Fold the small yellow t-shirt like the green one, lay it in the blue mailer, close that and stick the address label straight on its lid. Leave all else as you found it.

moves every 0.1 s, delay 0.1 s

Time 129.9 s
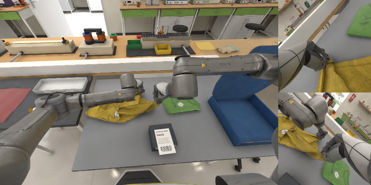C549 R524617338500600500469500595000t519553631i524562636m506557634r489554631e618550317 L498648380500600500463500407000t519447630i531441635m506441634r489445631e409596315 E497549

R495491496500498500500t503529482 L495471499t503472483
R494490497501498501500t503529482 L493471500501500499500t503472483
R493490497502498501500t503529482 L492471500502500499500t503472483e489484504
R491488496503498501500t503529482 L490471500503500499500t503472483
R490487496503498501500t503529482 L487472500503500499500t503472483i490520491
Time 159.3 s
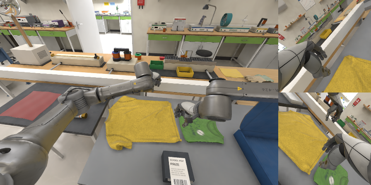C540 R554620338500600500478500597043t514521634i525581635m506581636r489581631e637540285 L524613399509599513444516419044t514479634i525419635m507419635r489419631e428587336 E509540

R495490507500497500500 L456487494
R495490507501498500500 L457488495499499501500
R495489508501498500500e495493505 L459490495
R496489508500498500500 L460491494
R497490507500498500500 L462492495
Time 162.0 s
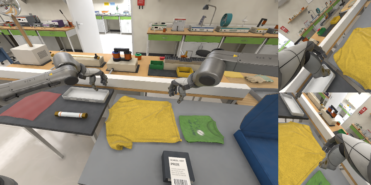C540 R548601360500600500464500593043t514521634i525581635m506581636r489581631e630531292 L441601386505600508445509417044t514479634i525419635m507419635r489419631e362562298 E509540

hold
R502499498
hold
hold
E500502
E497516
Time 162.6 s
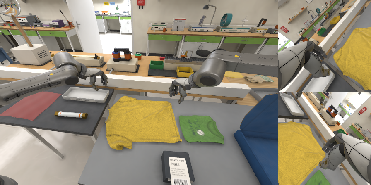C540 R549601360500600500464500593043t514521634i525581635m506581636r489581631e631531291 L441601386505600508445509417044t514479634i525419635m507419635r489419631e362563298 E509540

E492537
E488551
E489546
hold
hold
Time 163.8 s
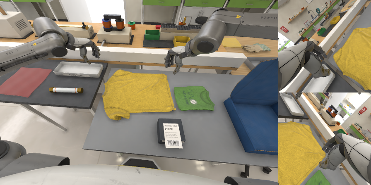C553 R542597365500600500459500591043t514521634i525581635m506581636r489581631e628527300 L434597386505600508450509414044t514479634i525419635m507419635r489419631e359559294 E506553

R501508518500504500500t502518496i499491498m500495498 L511507514499495500500
R501510523500505500500t500501500i500498500m500497500r500499500 L514510517499494501500t500499500i500499500m499500500
R501512527500506500500t500506499i500497500m500498500r500499500e486507515 L516511519500493501500t501491498i500504499m500502499
R502513528501506500500t501515496i499491499m500494499 L517513520500493501500t500500501i500500501m500501500
R501514527501506500500t499496501i500500501m500500501 L517515520499493500500t500497500i500501500m500501500
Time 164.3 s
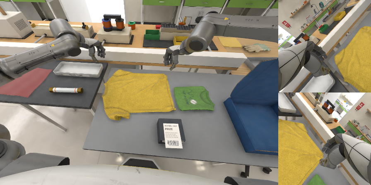C553 R543602377500600499467501595028t515531633i525575635m506576635r489577631e623530306 L440602395503600506459507409031t515471633i525424635m506424635r489423631e366565303 E506553

R501516526501507500500m500501501 L516516519499492500500t500490497i499506499m500504499
R501517525501507500500i501506501 L515516518500492501500t500502500i500501500m500500501
R501517524501507500500m500501500 L515517517500492501500m500499501
R500518522501507500500 L515518517500492501500
R500519520502507500500t500499500 L514519516500492501500m500499500
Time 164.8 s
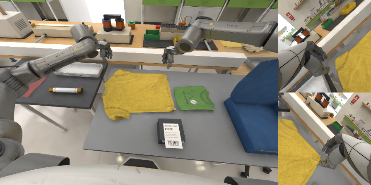C553 R543612392500600499480501598033t515526634i525575635m506576636r489576631e615537313 L449612405502600503473504404032t515472634i525425635m507425636r489423631e378574314 E506553

R500519519502506500500 L513519514500492500500
R500519518501506500500 L512520513499492500500
R500520516501507500500 L511521513499492501500e524510513
R500521514501507500500 L511521512500493501500
R500522513501507500500 L511521510500493501500
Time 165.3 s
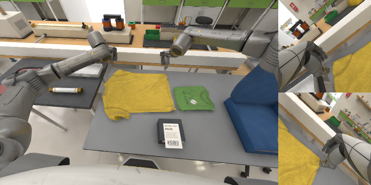C553 R543623402500600500492500600034t514526634i525575635m506576635r489576631e606544319 L455624414501600501487501401034t515474634i525424635m507424635r489423631e390581321 E506553

R500522511501506500500 L510521509499493501500
R499522510501505500500 L509522509500494500500
R499522508501504499500 L508523508500496500500
R500524507 L507525506
R500525507 L507525506501499500500
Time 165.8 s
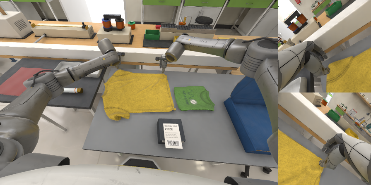C553 R542637408500600500501500600034t514526634i525575635m506576635r489576631e598552323 L460636419500600499498499400034t515474634i525424635m507424635r489423631e401588324 E506553

R499525505 L506525504
R499522503 L505522503
R500517501 L503517502
R500512500 L503513500
R500506499 L501506499
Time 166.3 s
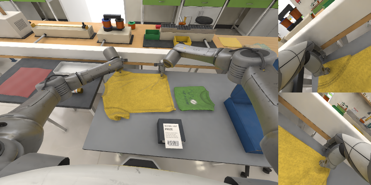C553 R542649411500600500501500600034t514526634i525575635m506576635r489576631e593561324 L463649422500600500498500400034t515474634i525424635m507424635r489423631e408594324 E506553

L500501499
hold
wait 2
L501500499
R500500498 L501501499
R500502498 L500502498
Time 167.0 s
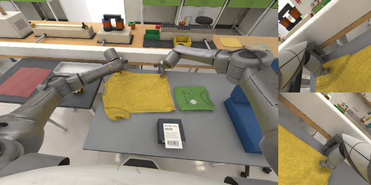C553 R542650411500600501501499600034t514526634i525575635m506576635r489576631e592562324 L463650422500600500498500400034t514474634i525424635m507424635r489423631e409595324 E506553

R500502499 L500502498
R500502498t500502500i500497500m500497500r500497500 L500502498r500503500
R500503496t501508498m500497499r500494500 L500502497t501492498i500504499m500503499r500506500
R500502495t500501500i500499500m500499500r500499500 L500502495t500499500i500501500m500502500r500501500
R500502495t500503500i500498500m500497500r500498500 L500502495t500497501i500504500m500505500r500502500
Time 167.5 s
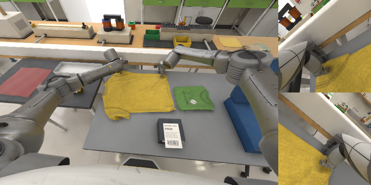C553 R542651411500600500501500600027t515530633i525573635m506573635r489572631e592563324 L463650421500600500498500400029t515471633i525426635m507426635r489427631e409595324 E506553

R500501495t500501501i500496500m500496500r500496500 L500502496i500503500m500504500r500504500
R500501494t500501501m500495500 L500502495t500499501i500504500m500505500
R500501494t500501501i500495500m500495500r500495500 L500502494t500498500i500504500m500505500r500505500
R500502495t500501501i500495500m500495500r500496500 L500502494t500498500i500504500m500505500r500504500
R499502495t500501501m500495500r500496500 L500502495t500499501i500504500m500505500r500505500
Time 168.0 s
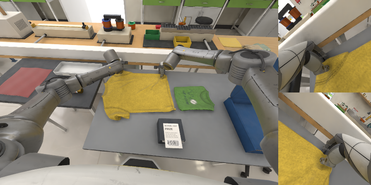C553 R542651409500600501501499600017t516535634i525568635m506568635r489567631e594562324 L463650419501600500498500400017t516465633i525431635m506432635r489432631e407596323 E506553

R499502494t500502501i500495500m500495500r500496500 L500502495t500500501i500504500m500505500r500505500
R500502494t500502501i500495500m500495500r500495500 L500502495t500500501i500504500m500505500r500505500
R500502494t500502501i500495500m500495500r500495500 L499502494t500499501i500505500m500505500r500505500
R500502495t500502501i500495500m500495500r500495500 Lt500499501i500505500m500505500r500505500
Rt500502501i500495500m500495500r500495500 Lt500499501i500505500m500505500r500505500
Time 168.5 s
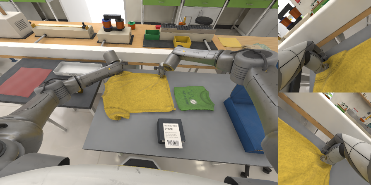C553 R542651407500600501501499600002t517542634i525561636m506560635r489560631e595561324 L463650417500600500498500400004t517459633i525437635m507440636r489440631e406596322 E506553

Rt500502501i500494500m500495500r500495500 L500502498t500498501i500506500m500506500r500505500
Rt501504500i499493499m500494499r500495500 Lt500498501i500506500m500507499r500505500
Rt501505500i499492498m500493499r500495500 Lt501496500i500507499m500508498r500505500
Rt501509497i498492497m500495497r500496500 Lt500499500i499509498m500504498
Rt503525490i496483494m499490495 Lt501487496i498510497m499507497
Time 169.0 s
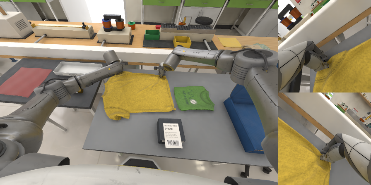C553 R542650407500600501501499600000t517543636i526558637m507557637r489553632e595561324 L463650417501600500498500400000t517458635i526442637m507443637r489447632e406597322 E506553

Rt505540479i493475489m499486492 Lt503472488i495517493m499512494
Rt506544475i493472486m499484491 Lt506458478i493524488m498516492
Rt506544475i493474487 L499502499t506457476i494526487m498516491
R501501498t506544475 L499499499t506458476
R501498498t506543476 L499495498500500501500t506458476m495516491
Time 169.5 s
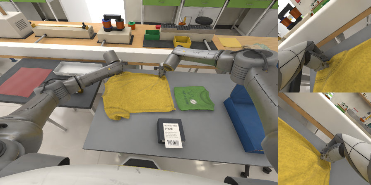C553 R542651407500600501501499600000t518545635i526556636m502553635r489549631e595561324 L463650417501600500498500400000t517457635i525443636m510444637r489448631e406596322 E506553

R501495497t506542476m503489494 L499490497t506458476
R500492495t506542476 L500486495t506458477
R499489494501500501500t506542476 L500484493501500500500t506458477
R500489494t506542476 L499484492502499500500t506458477
R501490494502501500500t506542476 L500485490502500500500t506458477
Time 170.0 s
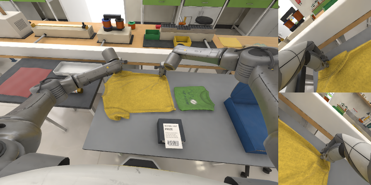C553 R542647405500600501501499600000t518546635i526557636m502553635r489549630e597559322 L462644415500600501498501400000t517457635i525443636m510444637r489448631e403595321 E506553

R500491493503500500500t506542476 L500486489503500500500t506458477
R500492492503500500500t506542476 L500488488504500500500t506458477
R500493492504500500500t506542476 L500489487504500500500t506458477
R500494492504500500500t506542476 L500490487503500500500t506458477
R500495492503500500500t506542476 L500493489503500500500t506458477
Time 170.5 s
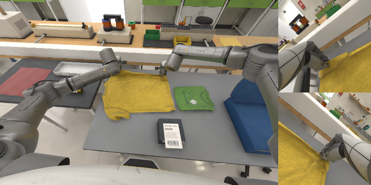C553 R542643402500600508502492600000t518546635i526557636m502553635r489549630e601556321 L462637409500600508498508400000t517457635i525443636m510443637r489448631e398595318 E506553

R500496494503500500500t506542476 L500495492502500500500t506458477
R500498496t506542476 L501496495501500500500t506458477
Rt506542476 L501498497t506458477
Rt506542476 L500500498t506458477
Rt506542476 Lt506458477
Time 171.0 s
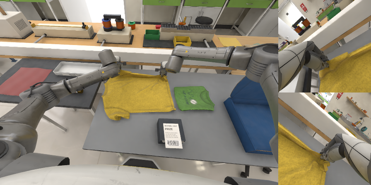C553 R542642400500599511501489599000t518546635i526557636m502553635r489549630e604555320 L462636406500599511499511401000t517457635i525443636m510443637r489448631e396596316 E506553

Rt506542476 Lt506458477
Rt506542476 Lt506458477
Rt506542476 Lt506458477
Rt506542476 Lt506458477
Rt506542476 Lt506458477m496517491
Rt506542476 Lt506458477
Rt506542476 Lt506458477
Rt506542476 Lt506458476
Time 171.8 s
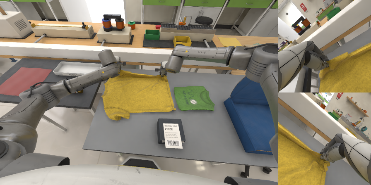C553 R542642400500599511501489599000t518546635i526557636m502553635r489549630e604555320 L462636406500599510499510401000t517456634i525443637m505446636r489448631e395596316 E506553

Rt506542476 Lt506459477
Rt506542476 Lt506459477
Rt506542476 Lt506459477
Rt506542476 Lt506459477
Rt506542476 Lt506459477
Rt506542476 Lt506459477
Rt506542476 Lt506459477
Rt506542476 Lt506459477
Rt506542476 Lt506459477
Rt506542476 Lt506459477
Rt506542476 Lt506459477
Rt506542476 Lt506459477
Rt506542476 Lt506459477
Rt506542476 Lt506459477
Rt506542476 Lt506459477
Rt506542476 Lt506459477
Rt506542476 Lt506459477
Rt506542476 Lt506459477
Rt506542476 Lt506459477
Rt506542476 Lt506459477
Rt506542476 Lt506459477
Rt506542476 Lt506459477
Rt506542476 Lt506459477
Rt506542476 Lt506459477
Rt506542476 Lt506459477
Rt506542476 Lt506459477
Rt506542476 Lt506459477
Rt506542476 Lt506459477
Rt506542476 Lt506459477
Rt506542476 Lt506459477
Rt506542476 Lt506459477
Rt506542476 Lt506459477
Rt506542476 Lt506459477
Rt506542476 Lt506459477
Rt506542476 Lt506459477
Rt506542476 Lt506459477
Rt506542476 Lt506459477
Rt506542476 Lt506459477
Rt506542476 Lt506459477
Rt506542476 Lt506459477
Rt506542476 Lt506459477
Rt506542476 Lt506459477
Rt506542476 Lt506459477
Rt506542476 Lt506459477
Rt506542476 Lt506459477
Rt506542476 Lt506459477
Rt506542476 Lt506459477
Rt506542476 Lt506459477
Rt506542476e495497503 Lt506459477
Rt506542476e489482507 Lt506459477
Rt506542476e482472510 Lt506459477e501497502
Rt506542476e477469511 Lt506459477
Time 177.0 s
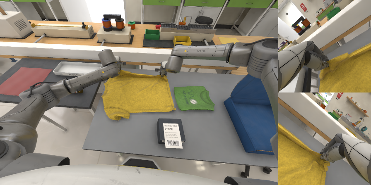C553 R542642400499599511501489599000t518546635i526557636m502553635r489549630e602551321 L462636406500599510499510401000t517456634i525443637m504446636r489449631e395596316 E506553

Rt506542476e475470510 L500498499t506459477
R500499498t506542476e471472510 Lt506459477
Rt506542476e468473509 Lt506459477
Rt506542476e465474508 Lt506459477
Rt506542476e464478507 Lt506459477
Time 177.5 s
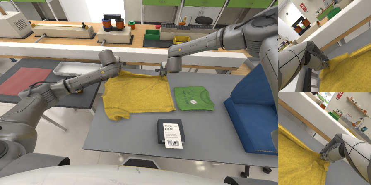C553 R542642400499599511501489599000t518546635i526557636m502553635r489549630e589534326 L462636406500599510499510401000t517456634i525443637m504446636r489449631e395596316 E506553

Rt506542476e462481506 Lt506459477
Rt506542476e460484505 Lt506459477
R501497497501501499500t506542476e473491503 L500498497501500500500t506459477
R501494496502501499500t506542476 L500495495502500500500t506459477
R502493493502500499500t506542476 L501492492503500500500t506459477
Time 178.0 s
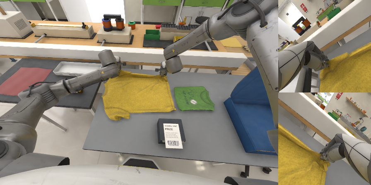C553 R542641400500599512502488599000t518546635i526557636m502553635r489549630e572524328 L462636406500599511499511401000t517456634i525443637m504446636r489449631e395596316 E506553

R503492491503500499500t506542476 L500490489504500500500t506459477
R503493490504500499500t506542476 L500491486504500500500t506459477
R501493490504500500500t506542476 L499492485504500500500t506459477
R501496489504500500500t506542476 L500495484504501500500t506459477
R501498489505500500500t506542476 L500497483505500500500t506459477
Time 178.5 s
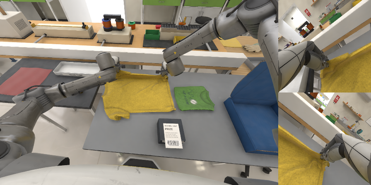C553 R543638396501598518502482598000t518546635i526557636m502553635r489549630e577521327 L462631400500598519498519402000t517456634i525443637m504446636r489449631e391597312 E506553

R500499489505501500500t506542476 L500498482505500500500t506459477
R500498489505501500500t506542476 L500499482504500500500t506459477
R500499488505500500500t506542476 L500500482504500500500t506459477e494505491
R500501488505499500500t506542476 L501501482505500500500t506459477e495505490
R501503488505500500500t506542476 L501503482505500500500t506459477
